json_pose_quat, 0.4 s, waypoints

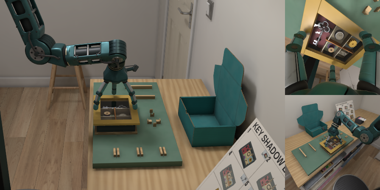R 424 107 101, 0 -1 -100, 28 -96 1, 148, tips 0 -84 153, 73 42 152, -73 42 152. Base. Camera 717 -1176 803, -13 88 -45, 98 17 5
{"arm": {"position": [0.424, 0.107, 0.101], "rotation": [0.003, 0.990, 0.140, 0.001], "gripper": 0.148, "thumb": [0.000, -0.084, 0.153], "index": [0.073, 0.042, 0.152], "middle": [-0.073, 0.042, 0.152]}, "base": [0.000, 0.000, 0.000]}

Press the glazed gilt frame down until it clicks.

{"arm": {"position": [0.422, 0.109, 0.101], "rotation": [0.002, 0.991, 0.135, -0.002], "gripper": 0.134, "thumb": [0.000, -0.074, 0.152], "index": [0.064, 0.037, 0.152], "middle": [-0.063, 0.036, 0.152]}}
